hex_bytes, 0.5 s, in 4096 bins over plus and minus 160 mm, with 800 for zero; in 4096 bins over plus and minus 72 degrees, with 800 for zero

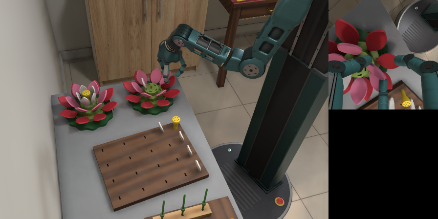R 56 930 1052, 5 100 0, 67 -4 -74, 48, tips 0 -32 153, 27 16 152, -29 17 153. Base. Camera 1057, 2 74 68, 100 -3 0

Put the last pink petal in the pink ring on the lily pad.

8007F68898068037F6B09800800800800800800800800800800800800
